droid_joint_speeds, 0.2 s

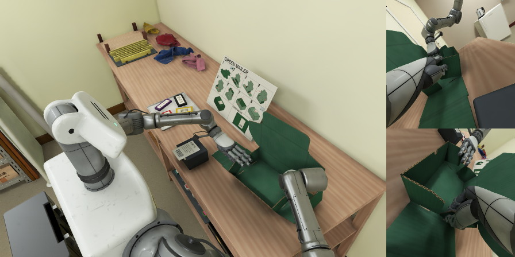R joints 40 38 -49 99 59 -61 -34, 648 -126 36, 23 -13 -96, 13 99 -10, 0, tips 18 45 133, 23 59 134, 6 59 134, -11 60 131. L joints 33 47 -42 90 111 -56 -71, 583 164 22, 1 -38 -92, -3 92 -38, 40, tips 31 -105 101, 28 -156 103, 5 -166 110, -19 -156 106. Torso joints 797. Base. Camera 47 -455 1016, 37 64 -68, 79 -60 -13

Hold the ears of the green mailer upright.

[0.00, 0.00, 0.00, 0.00, 0.00, 0.00, 0.00, 1.00, -0.005, 0.000, 0.000, 0.000, 0.000, 0.000, 0.000, 0.000, 0.000, 0.000, -0.009, -0.003, 0.09, -0.14, 0.02, -0.29, 0.02, -0.11, -0.13, 0.62, 0.000, 0.000, 0.000, 0.000, 0.000, 0.000, 0.000, 0.000, 0.000, 0.000, 0.000, 0.000, 0.000, 0.000, 0.000, 0.00]
